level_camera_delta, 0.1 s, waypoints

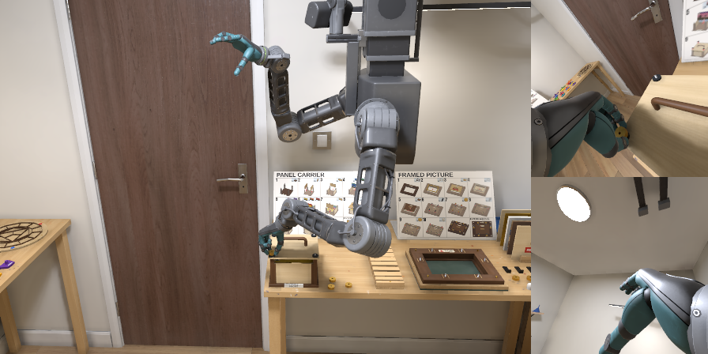R -125 158 1530, -61 34 -71, -48 -88 -1, 96, tips 15 -12 123, 21 106 124, 4 106 125, -13 107 122. L 0 848 1503, -1 100 -1, 82 1 -57, 14, tips 16 -33 123, 25 -61 125, 5 -62 124, -10 -41 60. Base. Camera 992, -1 35 94, 100 3 0

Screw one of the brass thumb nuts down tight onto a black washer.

R500499500500501501500t500500500 L500500501500569499486t500483494i498508497m500509496r500499498 B500500500
